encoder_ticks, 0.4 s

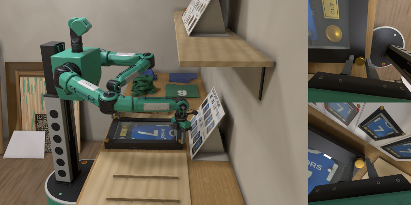R joints 79 32 -79 50 79 -88 -33, 778 -359 56, 0 0 -100, 77 -64 0, 33. L joints 92 -3 -103 112 86 -77 26, 334 -126 56, 0 0 -100, -100 -1 0, 33. Torso joints 604. Base. Camera 926 -1792 831, -19 91 -36, 98 20 -1
2952,2413,1148,2614,2952,1047,1671,33,3092,2013,872,3327,3031,1174,2349,33,604,0,0,2048

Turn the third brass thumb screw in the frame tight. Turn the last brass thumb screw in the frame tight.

2953,2411,1142,2608,2959,1050,1085,33,3079,2015,880,3327,3022,1161,2915,33,604,0,0,2048
